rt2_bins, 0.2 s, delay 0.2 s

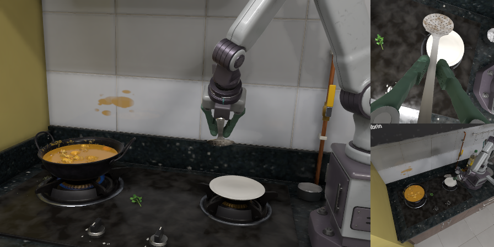R 340 8 1162, 8 -58 -81, -100 -6 -6, 11. Camera 271 777 1373, 19 -95 -25, -98 -21 4

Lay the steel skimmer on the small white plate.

0 125 129 108 128 126 117 255
